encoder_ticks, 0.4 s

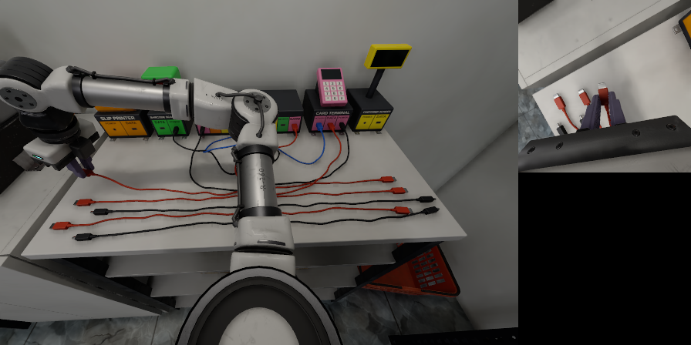R joints 3 102 -75 101 98 -86 23, 573 429 72, 6 29 -95, 98 -21 0, 16. Torso joints 624. Base. Head 0 49. Camera 248 0 429, 66 0 -75, 0 -100 0
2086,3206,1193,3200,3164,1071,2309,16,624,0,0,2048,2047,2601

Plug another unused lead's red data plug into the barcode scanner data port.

2120,3243,1189,3209,3152,1058,2492,0,624,0,0,2048,2047,2600
